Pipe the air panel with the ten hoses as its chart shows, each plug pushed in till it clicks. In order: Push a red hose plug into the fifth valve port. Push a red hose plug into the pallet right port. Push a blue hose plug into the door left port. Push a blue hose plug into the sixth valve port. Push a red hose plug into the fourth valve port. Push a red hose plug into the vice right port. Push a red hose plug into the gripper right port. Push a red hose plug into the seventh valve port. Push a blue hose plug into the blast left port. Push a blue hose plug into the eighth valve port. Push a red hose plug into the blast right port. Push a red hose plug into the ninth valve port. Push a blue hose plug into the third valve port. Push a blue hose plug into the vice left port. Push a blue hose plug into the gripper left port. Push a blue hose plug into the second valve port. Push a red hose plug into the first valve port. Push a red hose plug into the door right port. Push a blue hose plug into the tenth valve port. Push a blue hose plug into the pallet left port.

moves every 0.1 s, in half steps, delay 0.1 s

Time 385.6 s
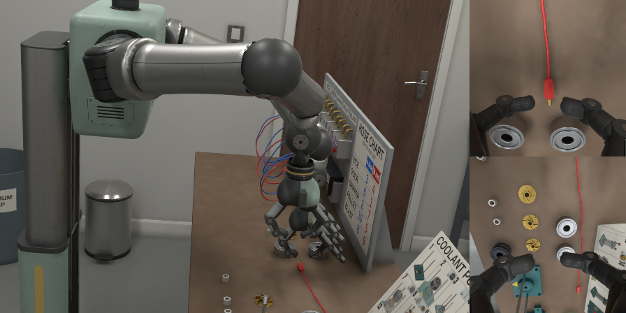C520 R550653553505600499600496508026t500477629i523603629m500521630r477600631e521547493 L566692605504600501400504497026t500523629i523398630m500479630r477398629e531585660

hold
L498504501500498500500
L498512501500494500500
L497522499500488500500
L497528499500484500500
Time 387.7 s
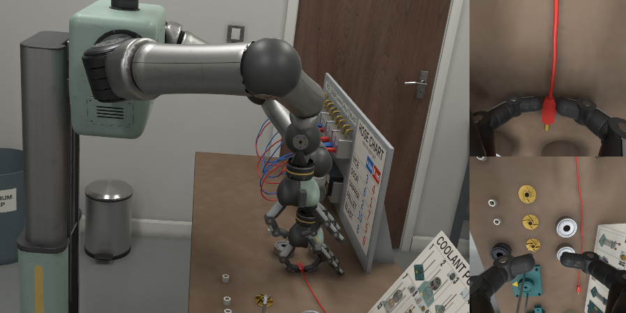C520 R551653553505600499600496508026t500477629i523603629m500521630r477600631e521547493 L567702605504600502401504483010t500517627i523400632m500489629r477399630e528593655

L499502503t500484491i500507505m500524484r500506505
L498504504i500506505m500522486r500506505
Li500507505m500522488r500507505
Lm500522487
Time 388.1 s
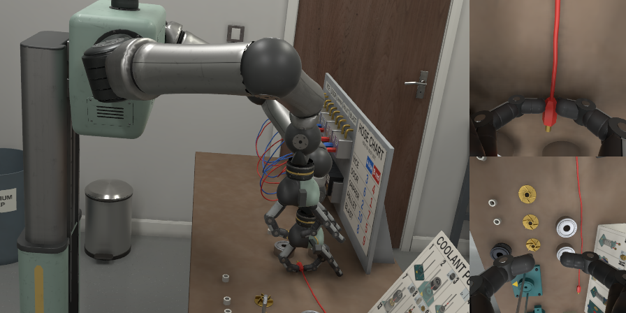C520 R550653553505600499600496508026t500477629i523603629m500521630r477600631e521547493 L567702605504600502402505483008t500516627i523404635m500491627r477404635e528593656

Lt500484490r500507505
Li500507505
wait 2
L495504503r500507504
hold
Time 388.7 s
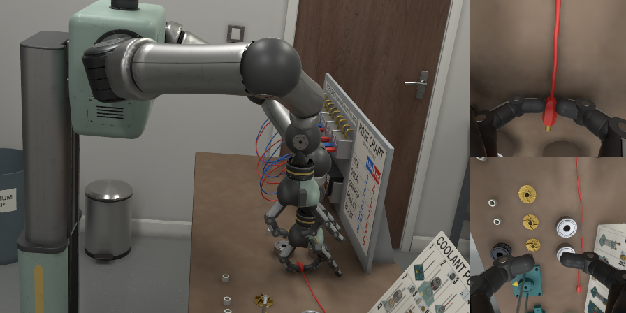C520 R550653553505600499600496508026t500477629i523603629m500521630r477600631e521547493 L567702605505600503402506483008t500516628i523406636m500491628r477407637e528593656

hold
hold
L495500503
L494492506t500483489i500507504m500521487r500507504e498506504
L494472510e500500519
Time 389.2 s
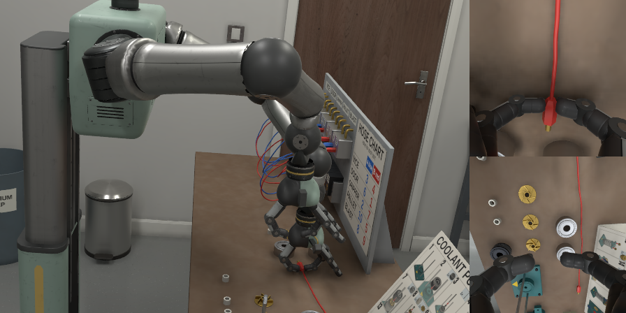C520 R551653553505600499600496508026t500477629i523603629m500521630r477600631e521547493 L567702605505600503402506483008t500516628i523409638m500491628r477410639e528593657

L495452519i500507504r500507504
L497440534i500507504r500507504
L497434553
L494436571t500483488i500505503m500521487r500506503
